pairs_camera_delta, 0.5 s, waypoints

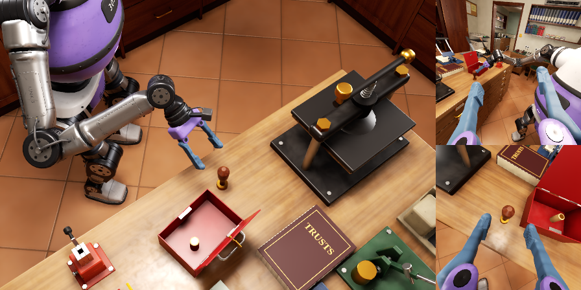R -26 23 1193, 53 73 43, -58 68 -45, 64. L 8 -537 1244, -46 79 -41, -80 -57 -19, 100. Camera 1161, 4 -52 -86

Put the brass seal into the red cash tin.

R: position x=+40 y=+51 z=+32 rotation rx=-0.2 ry=+0.3 rz=-0.9 | L: position x=+0 y=+0 z=+0
